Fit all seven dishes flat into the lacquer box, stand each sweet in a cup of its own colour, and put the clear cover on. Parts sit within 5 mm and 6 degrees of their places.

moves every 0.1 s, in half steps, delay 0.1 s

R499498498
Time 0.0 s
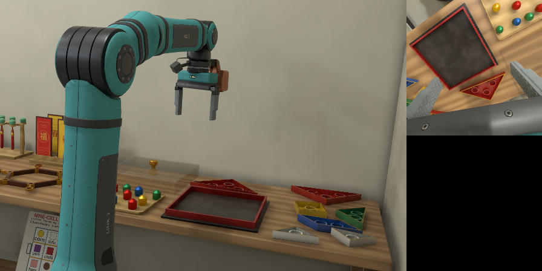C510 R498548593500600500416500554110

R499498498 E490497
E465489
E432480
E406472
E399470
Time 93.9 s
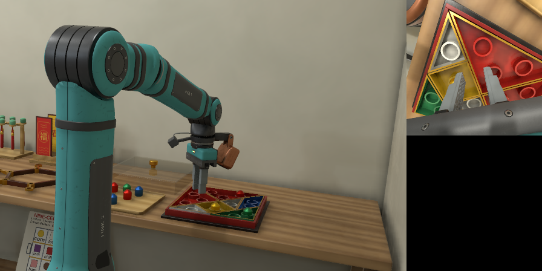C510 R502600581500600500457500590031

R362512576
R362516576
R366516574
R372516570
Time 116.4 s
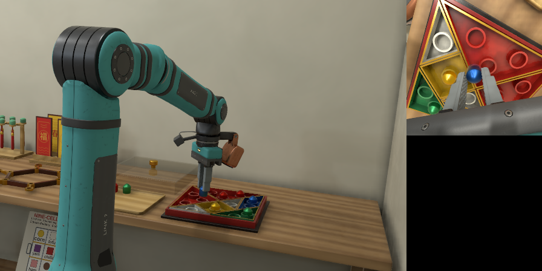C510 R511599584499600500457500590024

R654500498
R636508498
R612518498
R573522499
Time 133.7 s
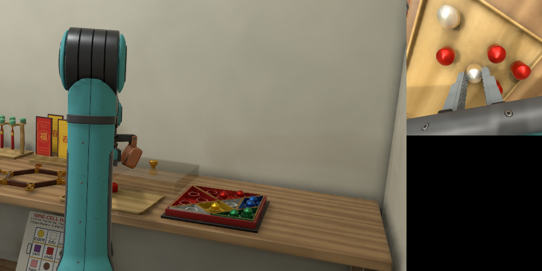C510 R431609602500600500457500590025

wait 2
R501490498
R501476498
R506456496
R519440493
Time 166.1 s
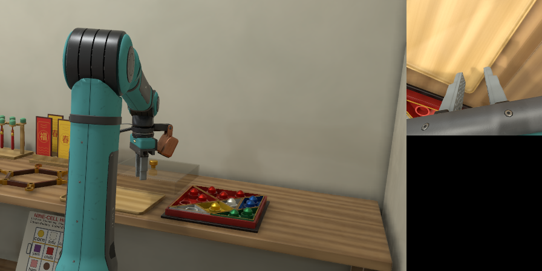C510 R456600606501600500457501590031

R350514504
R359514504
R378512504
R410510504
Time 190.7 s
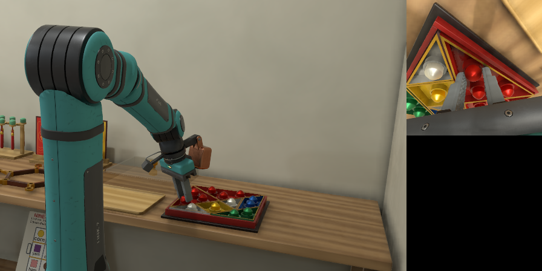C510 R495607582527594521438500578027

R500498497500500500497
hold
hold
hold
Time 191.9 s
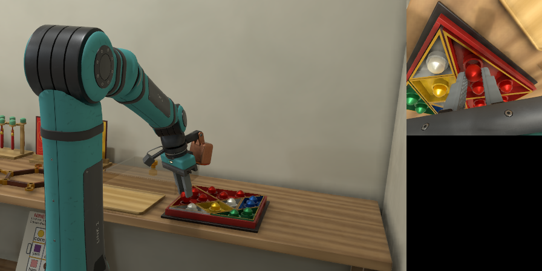C510 R495603582523596518438500578025

R503498500471498536500
R503500500470498538500
R502500501469500539500
R504500501470500537500
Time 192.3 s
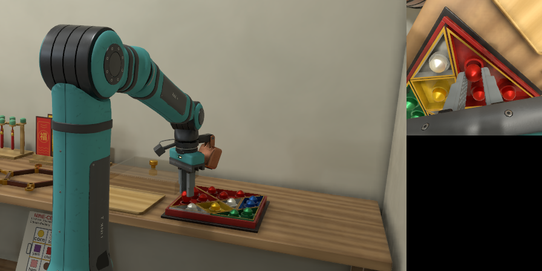C510 R496603582503600503437500578025

R503502500472500534500
R503502500478500528500
R501500498485500519500
hold
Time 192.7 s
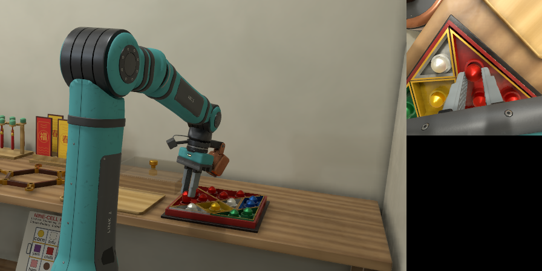C510 R496604583484598488437500578025

hold
hold
R498498499
R498498499502500504500
R498498499504500508500
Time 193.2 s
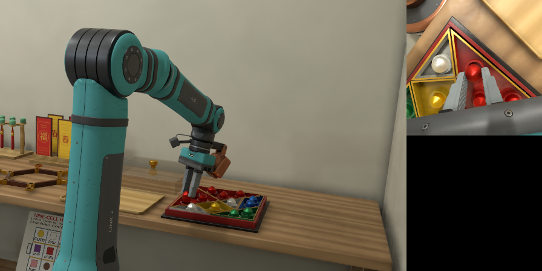C510 R496604583482597486437500578025

R498498499503500512500
R500500500504500514500
R500504500
R500508497
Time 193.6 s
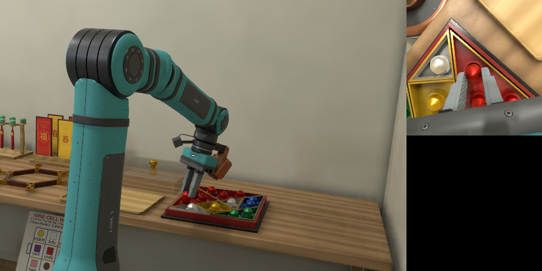C510 R496604583476596487438494578025

R500510497
R500512497
R500512500
R498512499
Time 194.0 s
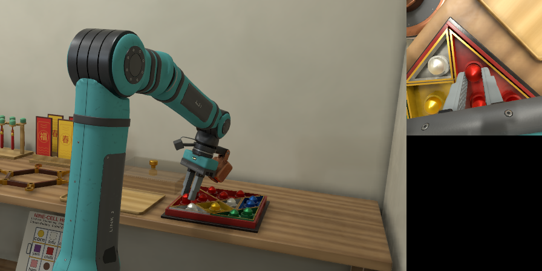C510 R496606583474596488438493578025

R498510499
hold
hold
hold
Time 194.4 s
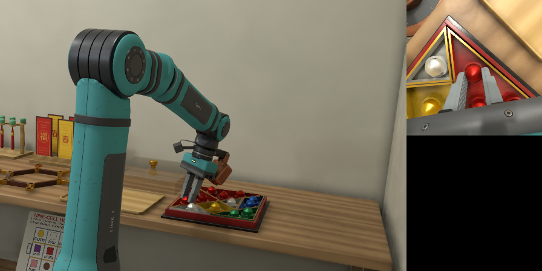C510 R496608583475596488438493578025

hold
R500500497500500500507
hold
hold
R500498500
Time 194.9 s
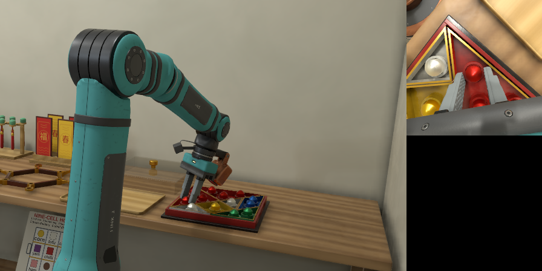C510 R496609583474596488438493578032

R500492500
R500484500
R500468497
R500450497
R496436505
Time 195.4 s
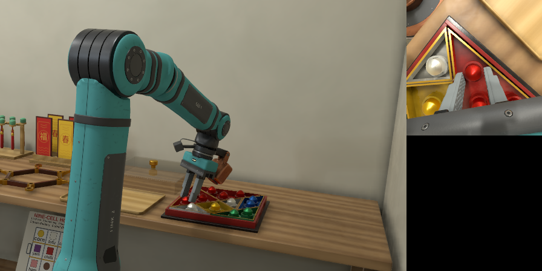C510 R496607583474596488438493578032

R491430518501500498500
R478440544501500496500
R464454576503500493500
R452474605506500489511
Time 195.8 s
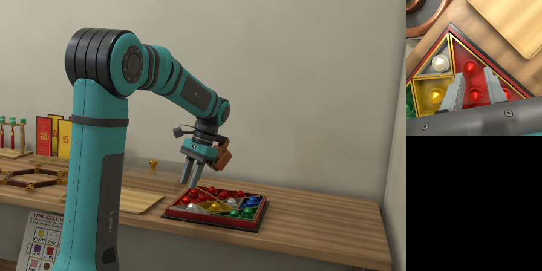C510 R495596585475596488438493578032

R442486626507500488500
R438496635506500487500
R433498639507500485500
R434500642509500486500
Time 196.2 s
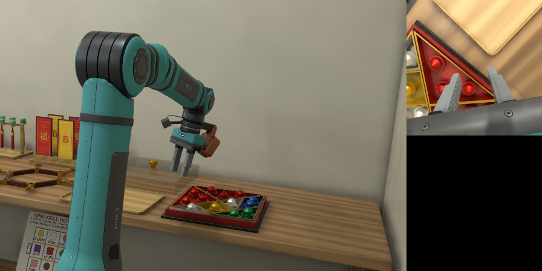C510 R487593605482598491437496578043

R433498642509500486500
R436498641509500486500
R436498641509500486500
R437498637509500486500
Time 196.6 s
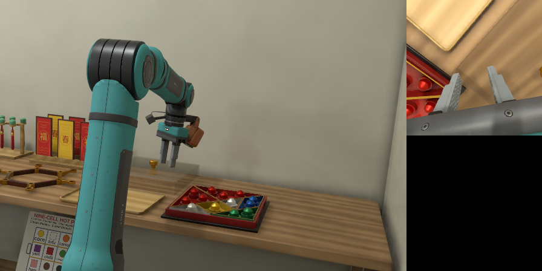C510 R476593628490599495437498577043

R440500629507500488500
R449500609506502489500
R462500580506502492500
R479498548
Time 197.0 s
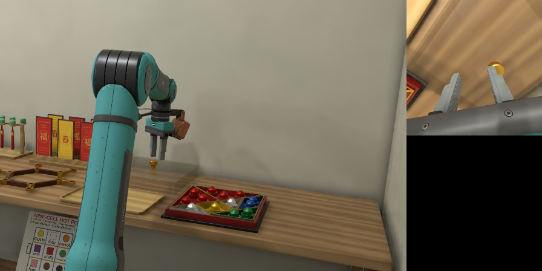C510 R466594651498600498437500577043

R491496521
hold
hold
hold
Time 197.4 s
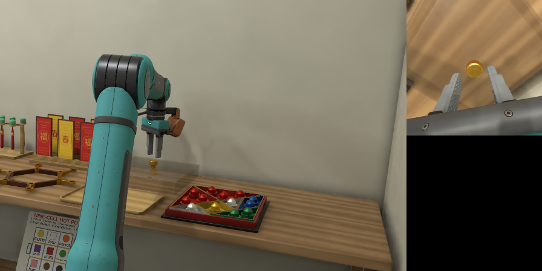C510 R463594657500600500437500578043

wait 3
R503496497
hold
hold
R500504497
R501514498
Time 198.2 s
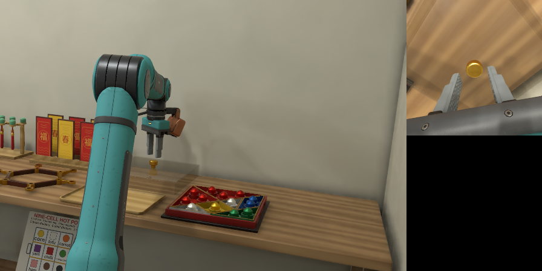C510 R463594657500600500437500578043

R501526498
R501532498
R500532497
R500528497
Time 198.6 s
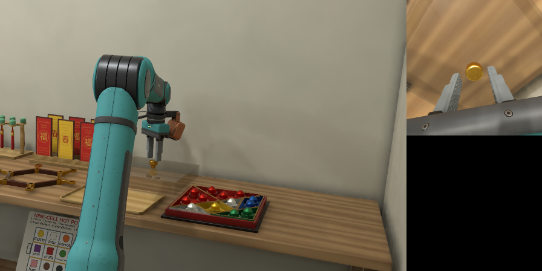C510 R463597657500600500437500578043

R500520497
R501512498500500500494
hold
R501500498500500500494
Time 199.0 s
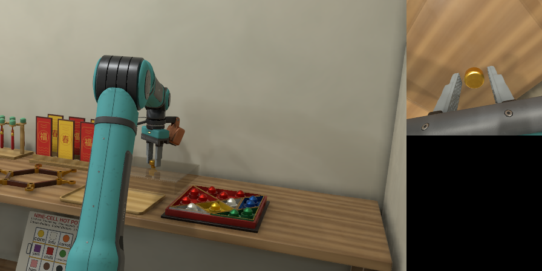C510 R463602657500600500437500578037

hold
R500496497500500500494
hold
hold
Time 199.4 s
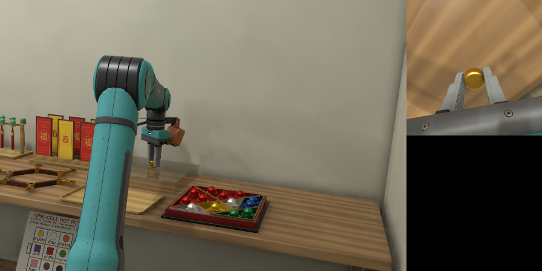C510 R463602657500600500437500578029

R500486497
R501476496500500500494
R502454494
R509436489
R524424470
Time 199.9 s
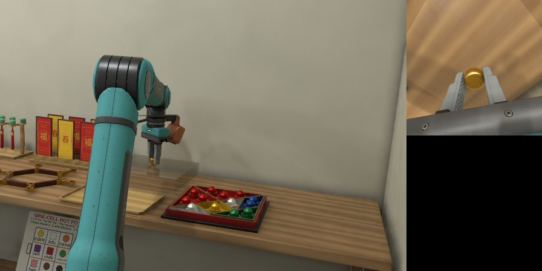C510 R463599657500600500437500578029

R544424446
R568438416501498498500
R584454393
R596474379500498500500
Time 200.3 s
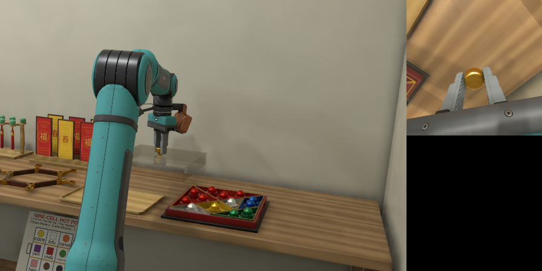C510 R471588648500600500437500577029

R600486375
R603492372500498500500
R603494373
R604494373
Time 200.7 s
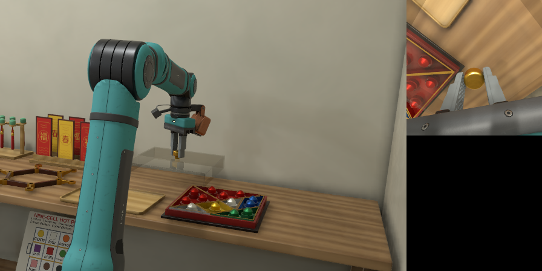C510 R487586628500600500436500577029

R603496372
R603498372
R602500374500498500500
R598506378
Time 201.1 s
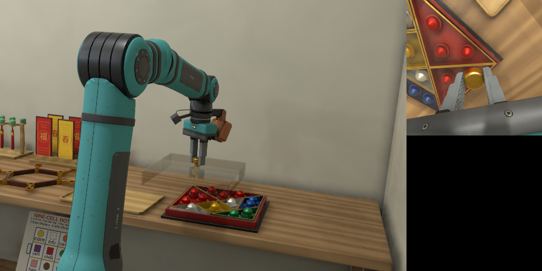C510 R504587607500600501435499576029

R590512391
R570514413498500499500
R550512440
R526506467
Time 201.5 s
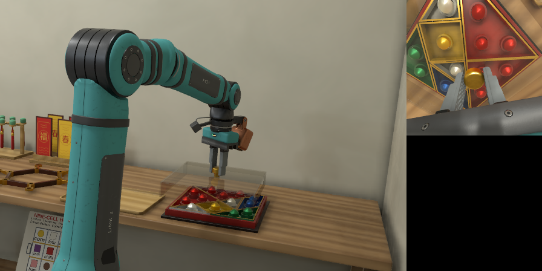C510 R518589590500600501435499576029

R512500486
hold
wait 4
R497496500
hold
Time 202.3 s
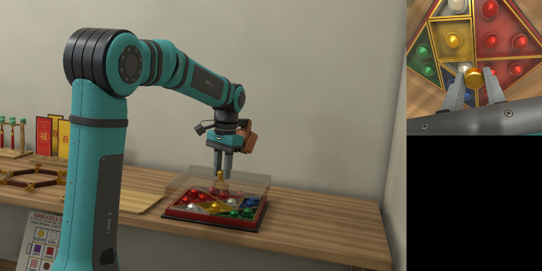C510 R521590587500600500435500576029

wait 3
R500496497
R500500497
R500502497
R498506499
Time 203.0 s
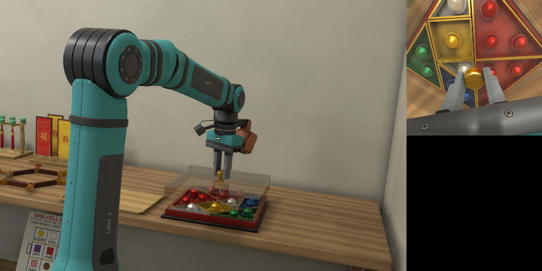C510 R520590587500600500435500576029

R498508499
R498510499
R498510499
R500510497
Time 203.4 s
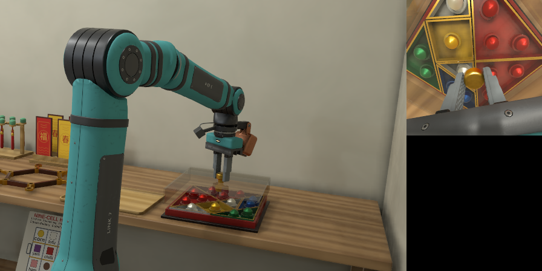C510 R520592587500600500435500576029

R500510497
R500510497
R500510500
R500510500
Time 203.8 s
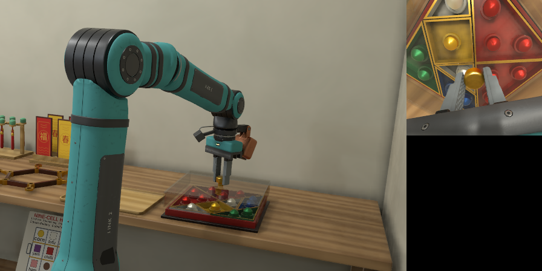C510 R520595587500600500435500576029

R500510500
R498510499
R498510499
R500510497
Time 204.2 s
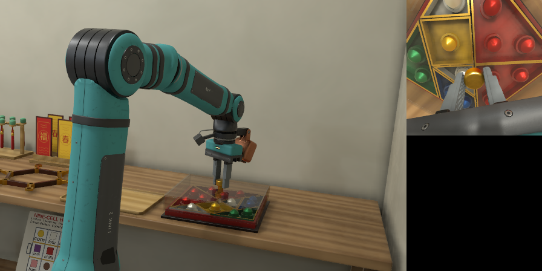C510 R520597587500600500435500576029

R500510497
R500510497
R498508499
R498504499
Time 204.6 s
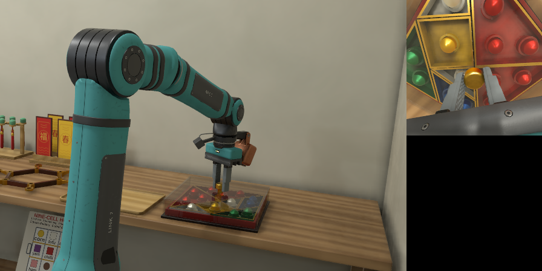C510 R520600587500600500435500576029

R498502499
hold
hold
R498496499
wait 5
R498498499500500500513
hold
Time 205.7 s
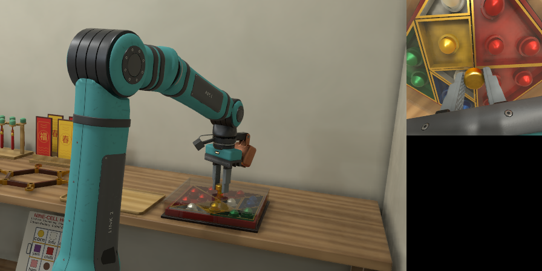C510 R520600587500600500435500576029

hold
hold
R500492497
R500478497
R500454497
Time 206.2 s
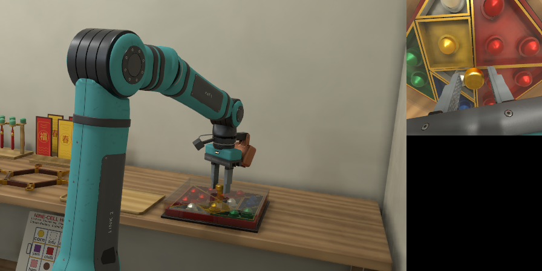C510 R520600587500600500435500576042

R498424499
R498400499
R498386499
R500390497
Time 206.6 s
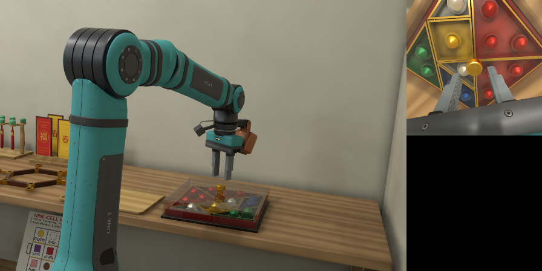C510 R520588587500600500435500576042

R500410497
R500436497
R500464500
hold
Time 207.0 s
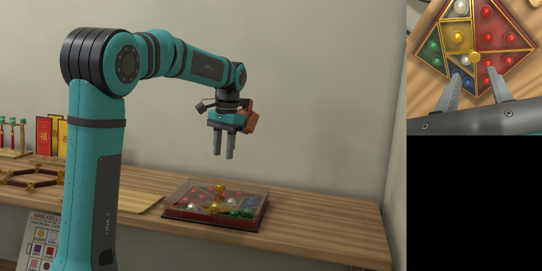C510 R520574587500600500435500576042

hold
hold
hold
hold
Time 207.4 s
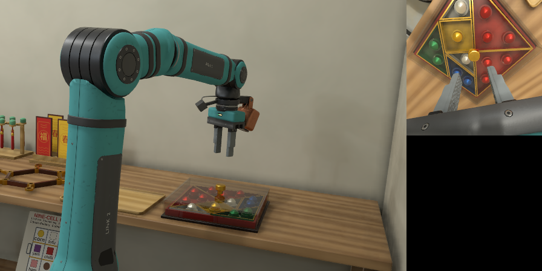C510 R520573587500600500435500576042

hold
hold
hold
hold
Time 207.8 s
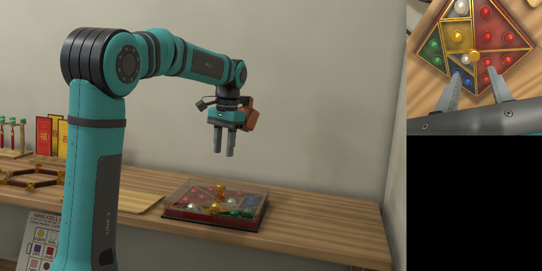C510 R520573587500600500435500576042

hold
hold
hold
hold
